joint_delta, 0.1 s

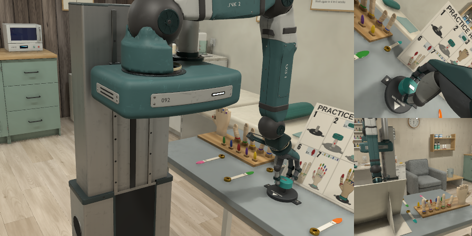R joints -89 74 103 -34 0, 58 507 53, 0 0 -100, 2 100 0, 38, tips 15 16 124, 21 69 125, 4 70 125. Torso joints 870. Base. Camera 714 -383 587, -78 54 -31, 55 83 5

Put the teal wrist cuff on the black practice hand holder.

R499535471492501485t501520496i499487497m500493498
